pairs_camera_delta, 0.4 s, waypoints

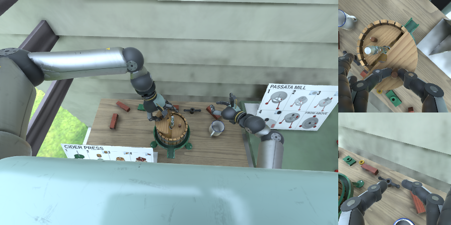R 256 -41 770, -42 -40 81, 87 -44 23, 24, tips 0 -22 145, 23 102 130, 0 20 146, -23 102 129. L -40 22 672, 24 58 78, -81 57 -17, 7, tips 0 14 144, 23 -78 145, 0 -11 146, -23 -78 145. Base. Camera 890, 0 -48 -88

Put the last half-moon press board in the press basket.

R: position x=+0 y=+0 z=+0 thumb thumb_x=+0 thumb_y=+0 thumb_z=+0 index index_x=+0 index_y=+0 index_z=+0 middle middle_x=+0 middle_y=+0 middle_z=+0 ring ring_x=+0 ring_y=+0 ring_z=+0 | L: position x=+0 y=+11 z=+21 rotation rx=+0.2 ry=+0.2 rz=-0.3 grip=-7 thumb thumb_x=+0 thumb_y=-21 thumb_z=-11 index index_x=+0 index_y=+0 index_z=+0 middle middle_x=+0 middle_y=+31 middle_z=-18 ring ring_x=+0 ring_y=+0 ring_z=+0 | base forward=+0 left=+0 turn_left=+0.0
